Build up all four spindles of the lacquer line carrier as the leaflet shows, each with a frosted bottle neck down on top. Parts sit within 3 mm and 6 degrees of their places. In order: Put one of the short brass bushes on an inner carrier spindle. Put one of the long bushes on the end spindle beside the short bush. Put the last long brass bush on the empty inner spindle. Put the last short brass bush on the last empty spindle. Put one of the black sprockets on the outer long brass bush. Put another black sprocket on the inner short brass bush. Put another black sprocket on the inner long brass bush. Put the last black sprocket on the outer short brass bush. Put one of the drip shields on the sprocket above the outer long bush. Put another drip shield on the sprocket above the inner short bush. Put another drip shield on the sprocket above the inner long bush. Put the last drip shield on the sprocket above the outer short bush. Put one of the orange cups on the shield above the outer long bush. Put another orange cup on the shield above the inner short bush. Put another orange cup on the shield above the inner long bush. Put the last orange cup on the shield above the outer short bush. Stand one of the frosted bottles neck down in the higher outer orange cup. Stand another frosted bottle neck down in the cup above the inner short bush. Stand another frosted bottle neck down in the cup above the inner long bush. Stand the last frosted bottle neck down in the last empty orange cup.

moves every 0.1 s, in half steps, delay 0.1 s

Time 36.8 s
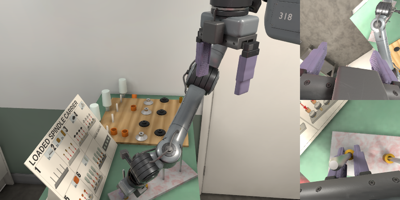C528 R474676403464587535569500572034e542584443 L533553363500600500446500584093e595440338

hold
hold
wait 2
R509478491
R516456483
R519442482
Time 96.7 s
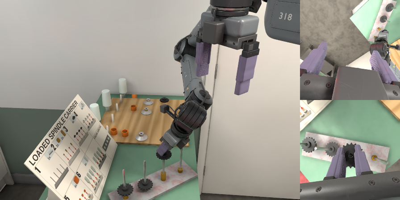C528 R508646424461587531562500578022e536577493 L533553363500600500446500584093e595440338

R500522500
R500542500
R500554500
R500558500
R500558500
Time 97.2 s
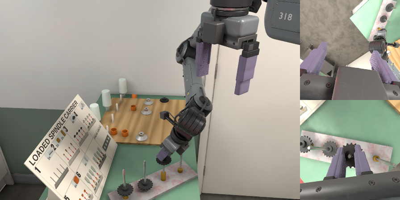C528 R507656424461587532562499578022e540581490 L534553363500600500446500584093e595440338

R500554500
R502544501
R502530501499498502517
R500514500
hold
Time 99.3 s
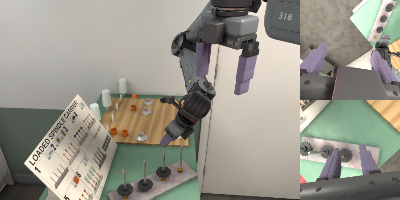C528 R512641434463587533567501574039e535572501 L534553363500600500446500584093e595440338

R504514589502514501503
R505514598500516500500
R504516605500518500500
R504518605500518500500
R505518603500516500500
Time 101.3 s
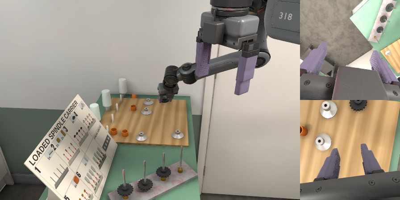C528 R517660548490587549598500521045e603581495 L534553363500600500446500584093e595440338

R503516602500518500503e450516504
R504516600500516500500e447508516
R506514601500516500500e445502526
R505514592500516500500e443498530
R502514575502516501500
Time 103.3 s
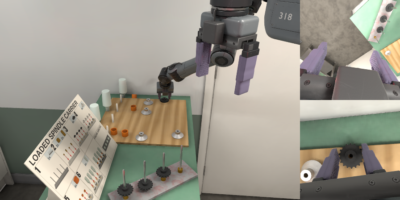C528 R518677584500587550600500500048e576582504 L534553363500600500446500584093e595440338

R500500500
hold
hold
hold
hold
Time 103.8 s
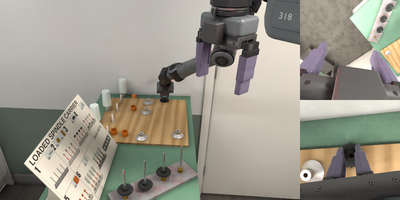C528 R518677584500587550600500500022e576582504 L534553363500600500446500584093e595440338

hold
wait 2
R498476499
R499452493
R503438473e552508477
R505440450
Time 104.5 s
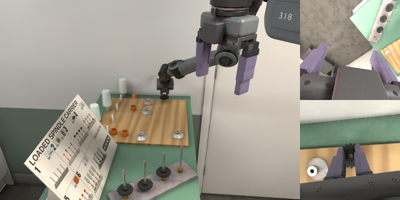C528 R518668581500587550600500500022e583583502 L533553364500600500446500584093e595440338

R505458434500492500500
R503476429500482500500
R502484416500480500500
R502484402500482500500
R504482397498484499500e558490478
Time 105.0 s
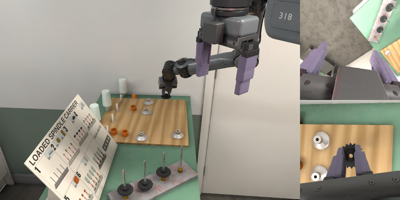C528 R519659559493586550599500514022e600582495 L533553363500600500446500584093e595440338

R505482395498484499500e553486484
R504482397500484500500e549480498
R502482396500482500500e542474514
R502482396500482500500e531470529
R501482398500484500500e515468544
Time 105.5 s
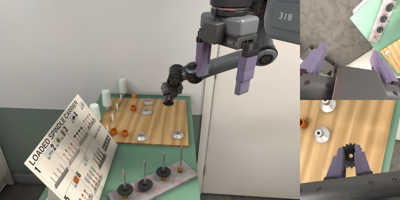C528 R520654530485586548595500530022e613576496 L534553363500600500446500584093e595440338

R502482396500484500500e496468557
R502482396500484500500
R503482394500484500500
R503482399498484499500
R502484411499486497500e378482573
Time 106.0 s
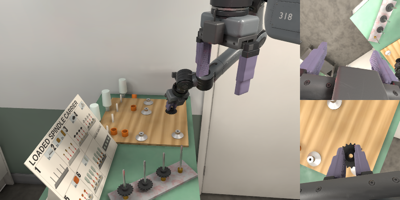C528 R522649501477587545590501544022e601567518 L534553363500600500446500584093e595440338

R502488422501488498500e350488558
R499488428500488500500e325476545
R498488431500490500500e320464527
R497484433501490498500e344464505
R499484428501488498500e387476487
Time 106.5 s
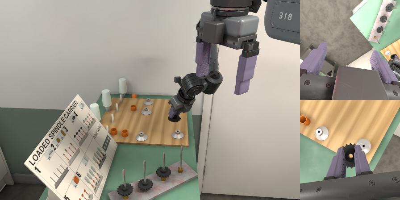C528 R523646482473587542584500554022e555559528 L533553363500600500446500584093e595440338

R502484411498486499500e410492471
R501480398498486499500e425510458
R500478391500484500500e442524448
R500478391500484500500e458534442
R499482399498484499500
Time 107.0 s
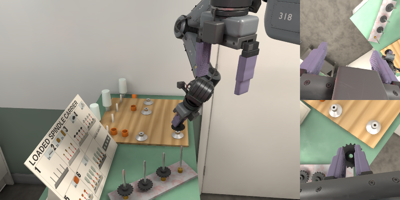C528 R524640453467587538575500566022e536561516 L533553363500600500446500584093e595440338

R499484408498484499500
R500490421499488502500
R499498434499492502500
R499512453500494500500
R500522471500494500500
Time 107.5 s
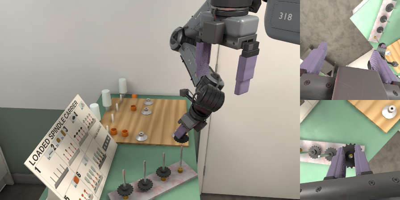C528 R525640436464587534569500573022e533570503 L533553363500600500446500584093e595440338

R499516487
hold
R500500500
hold
hold
R498504499
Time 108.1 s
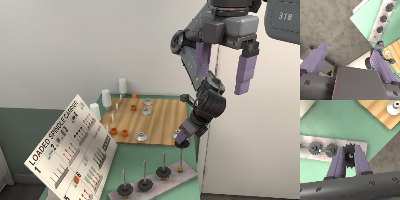C528 R525642434463587534567500574022e533571501 L534553363500600500446500584093e595440338

R498510499
R500512500
R501512503
R499510502
R500510500
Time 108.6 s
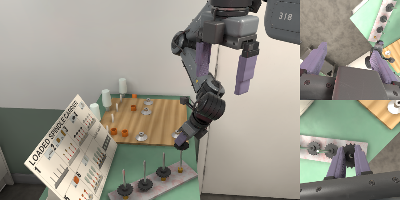C528 R525645435463587534567500574022e534572501 L534553363500600500446500584093e595440338

R501510498
R500508500
R500504500
hold
hold
R500520500
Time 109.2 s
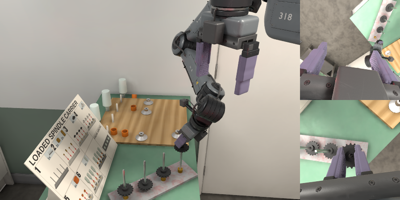C528 R525646434463587534567500574022e535573500 L534553363500600500446500584093e595440338

R500540500
R500550500
R500554500
R500556500
R500556500
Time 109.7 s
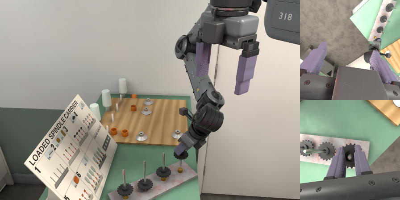C528 R524660434463587534568500574022e539577497 L534553363500600500446500584093e595440338

R500556500
R500552500
R500538500
R500526500500500500517
R500514500
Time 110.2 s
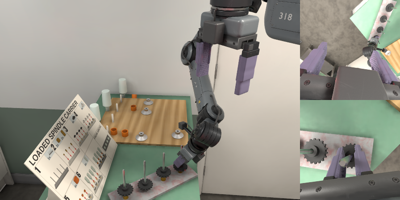C528 R524671435463586534568500574022e544581494 L534553363500600500446500584093e595440338

hold
hold
hold
hold
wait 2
R509480491
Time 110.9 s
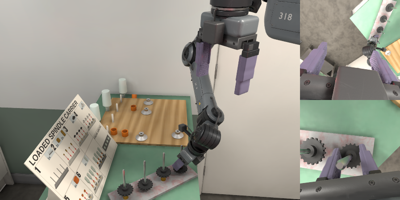C528 R524673434463587534568500574039e544581494 L534553363500600500446500584093e595440338

R516458483
R517444481
R516438488
R506434496e470480509
R496432505500502500500e470478513
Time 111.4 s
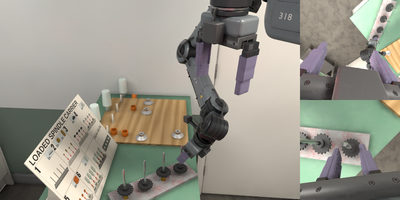C528 R528657431463587534567500574039e537577495 L534553363500600500446500584093e595440338

R490428513500504500500e475474522
R487430520500504500503e481472529
R477456532500506500500e493476532
R469488545503510499500
R460512561503512499500
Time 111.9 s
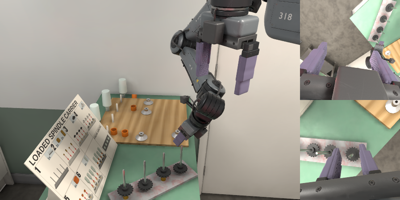C528 R522644440466587536572499569042e534571503 L534553363500600500446500584093e595440338

R449526571500514500500
R444530578499516502500
R444530578499516502500
R441530579500516500500
R441530579500516500504
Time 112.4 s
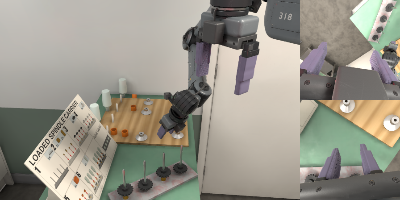C528 R508651459471587540581500559042e552573513 L533553363500600500446500584093e595440338

R443530580501516503500
R442532582501516503505
R442532582501516503500
R445530580502516501500
R449528571500516500500e524530451
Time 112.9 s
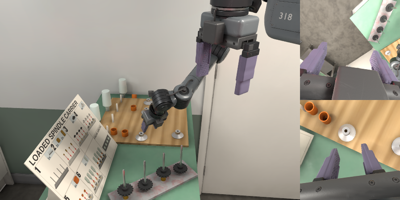C528 R492660481478587545589499545047e570581506 L534553363500600500446500584093e595440338

R456526559499514502500e510526452
R472532538499508502500
R482534521
R491522505
R498508499
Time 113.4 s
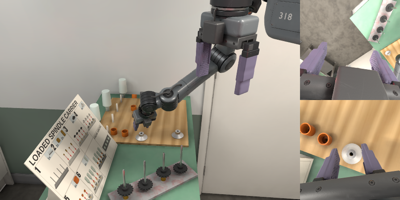C528 R485667491481587546592500539047e572586496 L534553363500600500446500584093e595440338

hold
hold
R499516502
R498532504
R499536502
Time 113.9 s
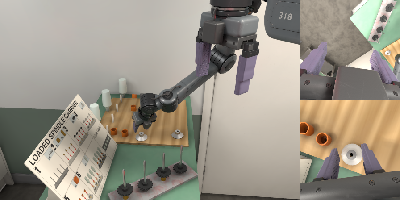C528 R485671492481587546592500539047e571587495 L534553363500600500446500584093e595440338

R500530500
R501518498
hold
hold
R499500502500500500465
hold
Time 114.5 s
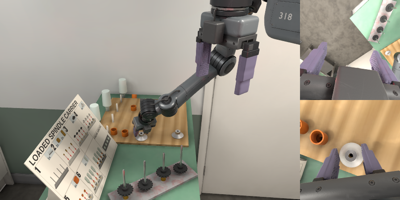C528 R485675492480587546592500539047e571588492 L534553363500600500446500584093e595440338

hold
hold
hold
hold
hold
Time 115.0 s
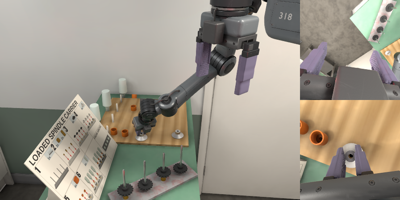C528 R485675492480587546592500539023e571588492 L533553363500600500446500584093e595440338

hold
R501476498
R501450494
R497436477
R493434456
R490446434500492500500
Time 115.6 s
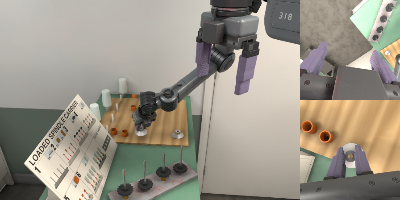C528 R485663486480587546592500539023e569585499 L534553363500600500446500584093e595440338

R486462422500486500500
R487470411501484498500
R486468404501486498500
R485468401500488500500
R485468400498488499500
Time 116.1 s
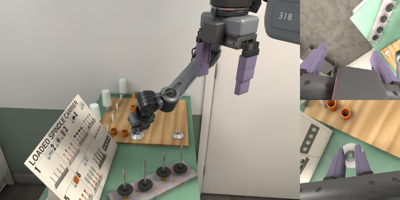C528 R481653462474586543586500551023e554582499 L533553363500600500446500584093e595440338

R485468400498486499500
R486468398500486500500
R487468400500488500500
R485468400498488499500
R487468400498486499500
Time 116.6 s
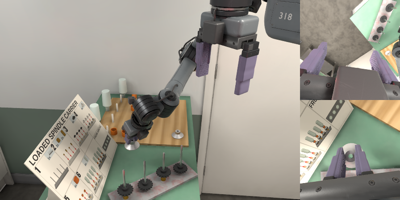C528 R477644434469587540579500561023e539581487 L533553363500600500446500584093e595440338

R487468400500486500500
R486470408500488500500e461496435
R487474416498488499500
R490484428500490500500
R494498440500492500500
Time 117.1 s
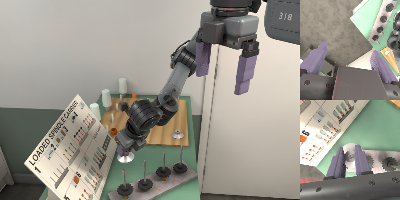C528 R474637410465587536571500570023e530580470 L534553363500600500446500584093e595440338

R495514456500494500500
R497524472
R499516487
R498504495497498501500
hold
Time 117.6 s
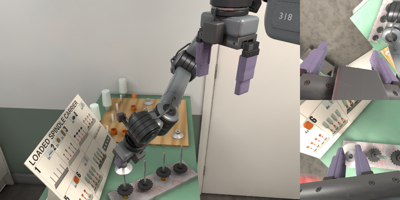C528 R473640403464587534569500572023e531581464 L533553363500600500446500584093e595440338

R501500503500500500500
R500500500
R499504502
R499508502
R500510504
R499510502
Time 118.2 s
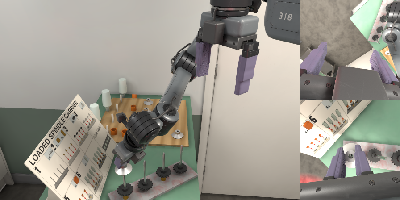C528 R473642404464587534569500572023e531582464 L534553363500600500446500584093e595440338

R499512502
R500512500
R502512501
R500508500
R500504500
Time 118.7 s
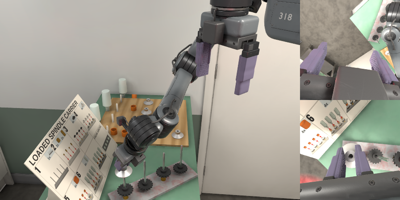C528 R473645404464587534569500572023e532582463 L534553363500600500446500584093e595440338

hold
hold
R500522500
R500548500
R502560501
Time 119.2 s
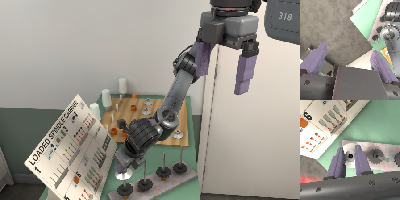C528 R473652404464587535569500572023e534583461 L534553363500600500446500584093e595440338

R500560500
R500550500
R500534500500500500516
R499516502
hold
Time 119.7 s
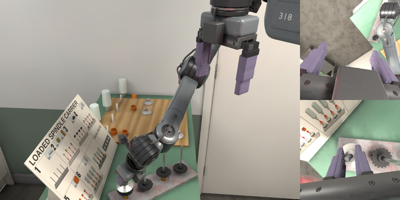C528 R473662404464587535569500572023e537584456 L533553363500600500446500584093e595440338

hold
hold
hold
hold
R500500500
hold
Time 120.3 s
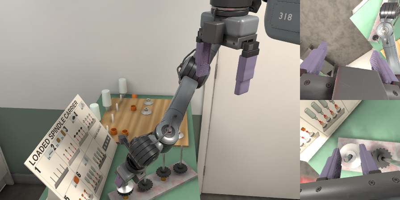C528 R473662404464587535569500572039e537585457 L534553363500600500446500584093e595440338

hold
hold
R509478491
R518454484
R518432484
R517418497500502500500
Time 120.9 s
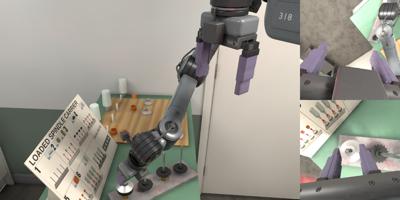C528 R477650401464587534569501572039e535584460 L534553363500600500446500584093e595440338

R524428526500506500500
R535452555501510498503
R537482565501510498500e496492559
R532500560500510500500e501492553
R534512566502512501500
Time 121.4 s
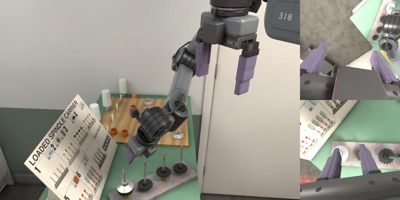C528 R485642415467587537575501566041e532581475 L533553363500600500446500584093e595440338

R540520577503514499504
R545524586501514498500
R549524592500516500500
R553526593500516500500
R551526593500516500500
